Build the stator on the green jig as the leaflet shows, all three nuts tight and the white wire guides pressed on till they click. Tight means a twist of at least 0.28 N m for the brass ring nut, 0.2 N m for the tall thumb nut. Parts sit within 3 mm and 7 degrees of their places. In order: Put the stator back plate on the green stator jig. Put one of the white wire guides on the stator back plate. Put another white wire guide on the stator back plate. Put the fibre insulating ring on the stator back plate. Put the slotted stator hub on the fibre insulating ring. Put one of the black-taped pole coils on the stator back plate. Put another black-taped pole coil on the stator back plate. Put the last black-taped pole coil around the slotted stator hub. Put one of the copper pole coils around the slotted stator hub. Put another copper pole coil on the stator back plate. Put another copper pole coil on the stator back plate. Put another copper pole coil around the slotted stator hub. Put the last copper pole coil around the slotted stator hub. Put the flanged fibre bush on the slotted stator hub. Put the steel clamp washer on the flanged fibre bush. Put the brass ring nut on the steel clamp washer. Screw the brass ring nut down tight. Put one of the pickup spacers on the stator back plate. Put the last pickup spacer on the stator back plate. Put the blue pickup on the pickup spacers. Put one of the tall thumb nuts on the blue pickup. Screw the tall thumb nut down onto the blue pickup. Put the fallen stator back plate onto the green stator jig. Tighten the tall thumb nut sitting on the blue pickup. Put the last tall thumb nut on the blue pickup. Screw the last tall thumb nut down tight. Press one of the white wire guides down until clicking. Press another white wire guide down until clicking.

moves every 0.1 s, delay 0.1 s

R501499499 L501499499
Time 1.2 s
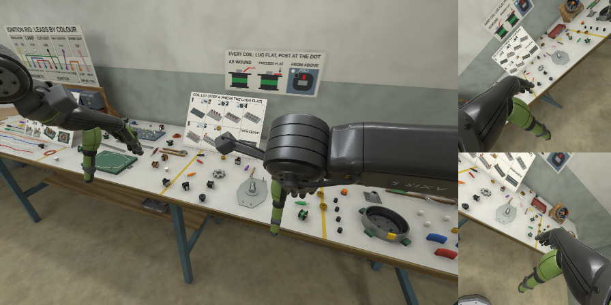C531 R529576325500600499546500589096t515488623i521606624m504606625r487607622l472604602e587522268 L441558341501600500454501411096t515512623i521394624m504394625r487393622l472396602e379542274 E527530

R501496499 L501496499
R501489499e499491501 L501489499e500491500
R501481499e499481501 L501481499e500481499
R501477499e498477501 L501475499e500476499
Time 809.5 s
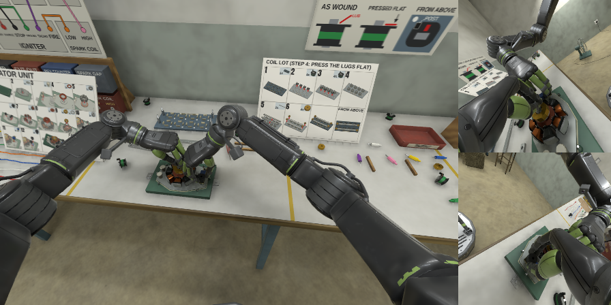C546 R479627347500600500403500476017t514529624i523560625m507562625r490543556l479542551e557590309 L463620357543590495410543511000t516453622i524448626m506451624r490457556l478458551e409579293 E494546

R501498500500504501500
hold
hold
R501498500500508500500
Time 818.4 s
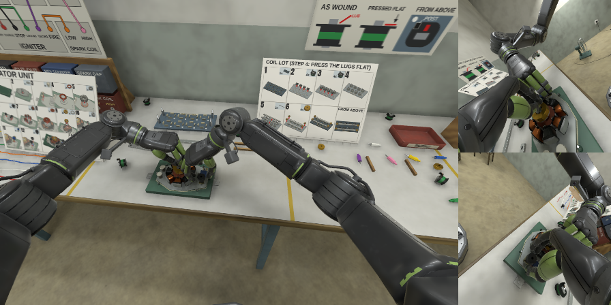C546 R479626348500600500401500483033t515523624i524571625m506571625r490540566l478539560e559591308 L463620357543590495410543511000t516452622i524447626m506451624r490457556l478458551e409579294 E494546

R500499498501461500500
R498499497500477500500 Li497512496
R497500498t500504500i500495500m500495500l500500501
R500500500500500499500 Li497509496
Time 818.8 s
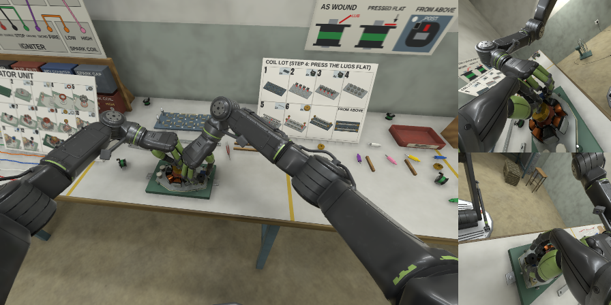C546 R479626347499600500422499438033t515523624i524571625m506571625r490540566l479539559e548583312 L462620357543590495411543511000t517452622i525448626m506452624r490457556l478458551e409580293 E494546

Rt500504500i500495500m500495500 Lt500494498i497507497
Rt500499500i500495500m500495500 Lt500495498m500502499
Ri500495500m500495500
Rt500498500i500495500m500494500 Lt500495498i497506497r500500501
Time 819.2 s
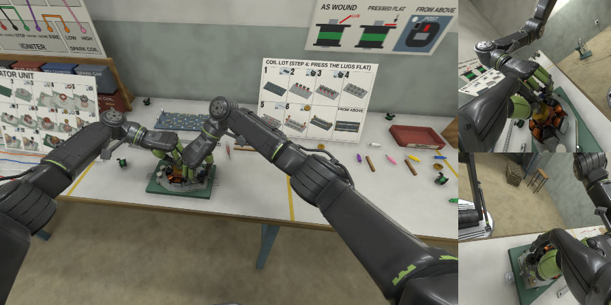C546 R479626348499600500422500438024t515526624i524565626m506564626r490540566l479539560e547583312 L462620357543590495410543511000t516453622i525449626m506453623r490457556l478458551e409579294 E494546

Ri500494500m500499500 Ll500501501
Ri500494500 Lt500493497i497507497m500502499
Rt500505499i499498499m500496498 Lm500503499
Rt501512498i498495497m500492497r500500498l500500498 Lt500492497i498508497r500500499l501500499
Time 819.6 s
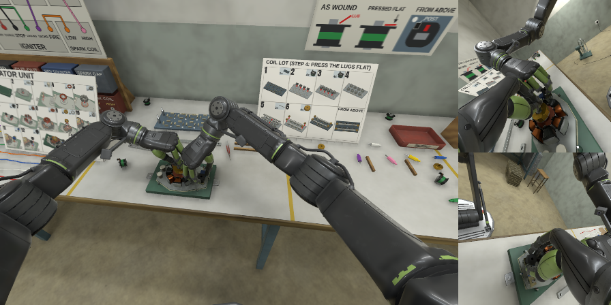C546 R479626348499600500422500438022t515524624i524560626m506562626r490540566l479539560e547583312 L463620357543590495410543511000t516453622i524449626m506453624r490458557l478459552e409579294 E494546

Rt501519495i498491496m499489496r500500497
Rt501519495r500500497l501500497 Lt500493497i498507497m500502498
Rt501519495i499490497m499489496r500500497 Lt500495498m500501499
Rr500500497l501501498 Lt500494498r500500501l500500501
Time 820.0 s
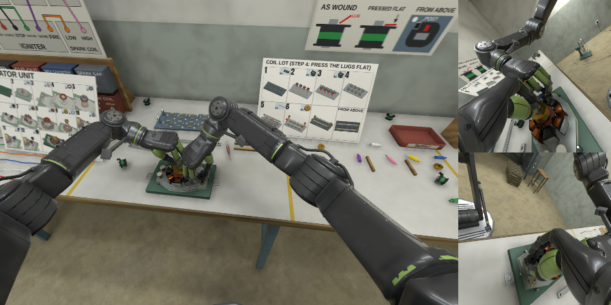C546 R479626348499600500422500437018t515527624i524559625m506560625r490540564l479539557e547583312 L463620357543590495410543510000t516453622i524449626m506453624r490458556l478459551e409579294 E494546

Rr500500497l500500498 Lt500492497m499503498
Rr500500497l500500498 Lr500499500
R501500500500504500500 Lt500493497m500502498
R501500500500522500500r500501497l500501498 Lt501492497i498507497m500503499l500500499
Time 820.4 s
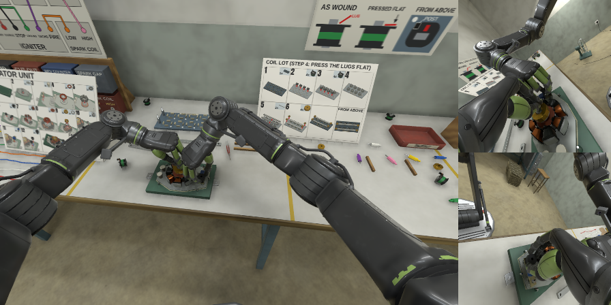C546 R479626348500600500422500437017t516527624i525559625m505559626r490540560l479540554e547583312 L463620357543590495410543511000t516453622i524449626m505453624r490458557l478459552e409579294 E494546

R501499501499540500500 Lr500500499
R502499501499532500500 Li497509497
R502499500499513500500t502519494m500490495r500501499l500501499 Lt500495498i498505498m500501499
Lr500500501l501500501
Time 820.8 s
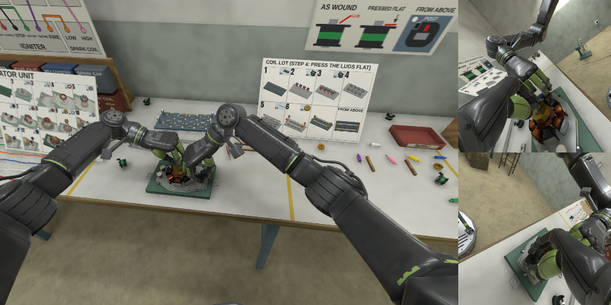C546 R479626348500600500404500471017t514527624i524558625m505560626r490540558l479541552e557590309 L463620357543590495410543511000t516453622i525450626m506453624r490457556l478459551e409579294 E494546

Lt500494497i498506497m500502498
Rt502513497i498494498m500492497r499501499l500501499 Lt500493497i497507497m500503498
Rm500492496 Lt501492497i497507497r500500499
R501499500t503515496i498493497m500491496r500501499 Ll500499499
Rt503517495i498492497m500490495r500502499
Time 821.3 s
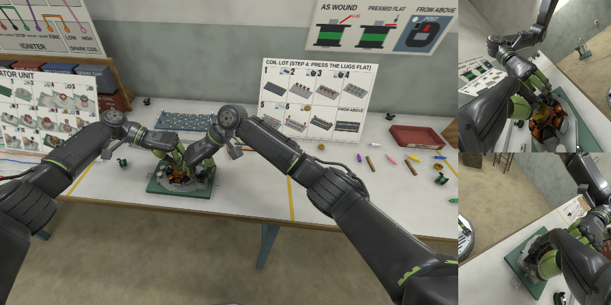C546 R479627348500600500403500474018t514527624i524559625m506560626r490542556l478542551e557590309 L463620357543590495410543511000t516453622i524449626m506452624r490457557l478459552e409579294 E494546

R501499499500506500500t503519495i498490497m500489495
R501499499500524500500t502513497i498493498m500492497 L501502499
R501499500500539500500
R501498500500528501500t502514496m499491496
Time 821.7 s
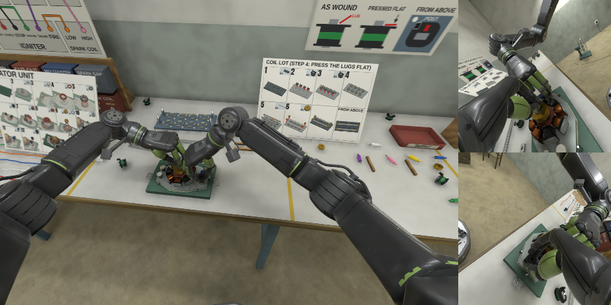C546 R479627348500600500400500490018t514527624i524559626m507560626r490543556l478542551e560592307 L463620357543590495410543511000t516453622i524449626m506452624r490457556l478458551e409579294 E494546

Rt503516495i499492497m499490495
R501499499t503518495i499491497m499489495
Rt503519495
R501499499500503500500t502515496i498493497m500491496
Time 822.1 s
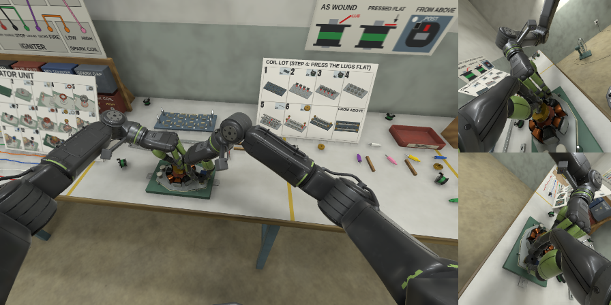C546 R479627348500600500401500515017t515527624i524559625m506560625r490543556l478542551e564595305 L463620357543590495410543511000t516453622i524449626m506452624r490457556l478458551e409579294 E494546

R501499499500516500500t502513497i498494498m500492497
R501499500500526500500
R501498500500519500500t503514496m499491496
Rt502513497e502499501
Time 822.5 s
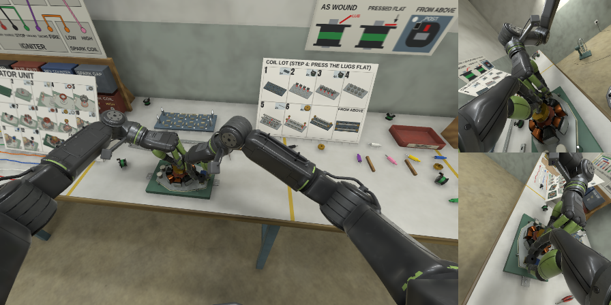C546 R479627348500600500407500536018t515527624i524559626m506560626r490543556l478542551e565597304 L463620357543590495410543511000t516453622i524449626m506452624r490457556l478458551e409579294 E494546

hold
hold
R501499499500515500500
R501499500500528500500
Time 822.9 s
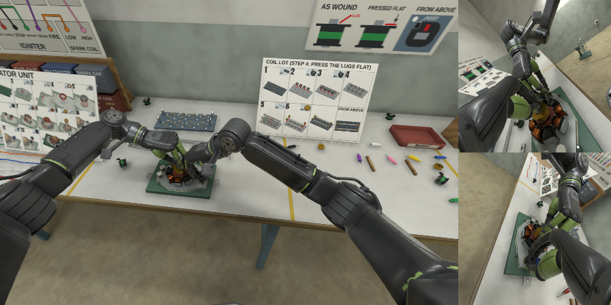C546 R479626348500600500409500541018t515527624i523559626m506560626r490543556l478542551e566596304 L463620357543590495410543511000t516453622i524449626m506452624r490457556l478458551e409579294 E494546

R501499499500520500500
R500499499500507500500
hold
Ri499494498
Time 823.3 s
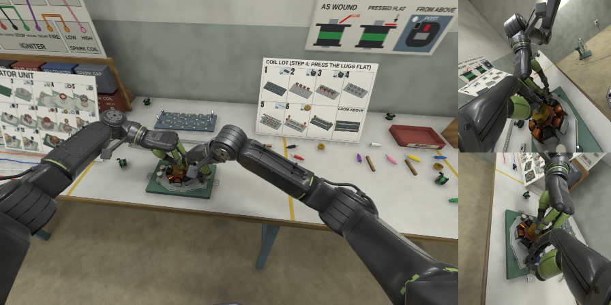C546 R479626348500600500424500565018t515526624i523559626m506560625r490543556l478542551e564599302 L463620357543590495410543511000t516453622i524449626m506452624r490457556l478458551e409579294 E494546

R501499499500503500500
R501499499500515500500
R501499499500525500500
R500499499500519500500t502515496
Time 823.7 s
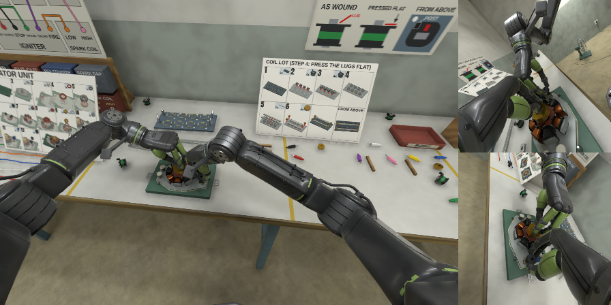C546 R479626348500600500431500572018t515527624i524559626m506560625r490543556l478542551e563600302 L463620357543590495410543511000t516453622i524449626m506452624r490457556l478458551e409579294 E494546

R500499499500507500500t502517495i499493497
Rt503519494i499492497m500490495
Rt503516496i499493498m500490496
Rt502510498i499496499m500494498
R500498499t500503499i499499499m500498499
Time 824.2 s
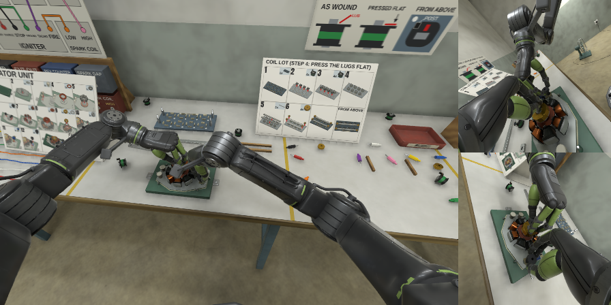C546 R479626348500600500444500583018t514527624i524559625m506560626r490543556l478542551e561601301 L463620357543590495410543511000t516453622i524449626m506452624r490457556l478458551e409579294 E494546

R500497499500497500500t500499500i500501500m500501500
R501497499500482500500t500497500i500503500m500503500
R501498499500465500500t500496500i500505500m500505500
R502499499500458500500t501494500i500510500m500510499r500498504l501498503
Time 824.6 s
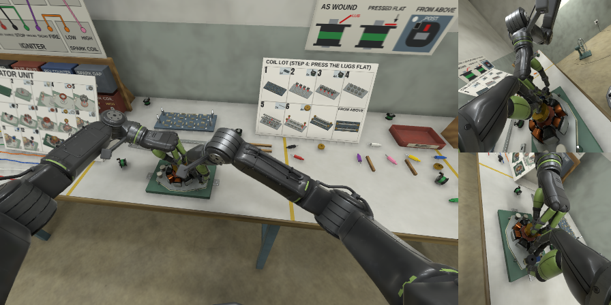C546 R479626348500600500429501570023t514524624i524561625m506563626r490543556l478542551e562600302 L463620357543590495410543511000t516453622i524449626m506452624r490457556l478458551e409579294 E494546

R502499499501457500500t501498500m500508499r500499503l501497504
R501498499501457501500t501501500r500498506l500499503 Lm500503498
R500498499500456501500m501503500r500499504l500499502
R501499499500456500500r500500504
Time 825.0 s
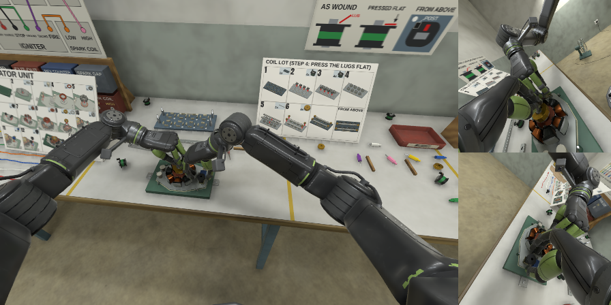C546 R479626348500600500401500511034t515522624i524570625m506571625r490541561l478540555e565594306 L463620357543590495410543511000t516453622i524449626m506453623r490457556l478458551e409579294 E494546

R501499499500460500500m500499500r500500502l500500502
R501499499500475500500r500500502l500500502
R502499500500488500500r500500502
R502500499500480500500r500500502l500500502
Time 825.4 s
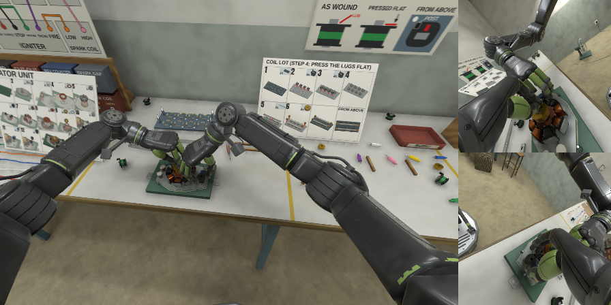C546 R479626348500600500407500464033t515522624i524571625m506571625r490541564l478539557e556587310 L463620357543590495410543511000t516453622i524449626m506453623r490457556l478458551e409579294 E494546

R501500499501469500500r500499501l501500502
R499500498501478500500r500499501l501500503
R498501499500493499500t500504500i500495500m500496500 Li497510497
Li498508497
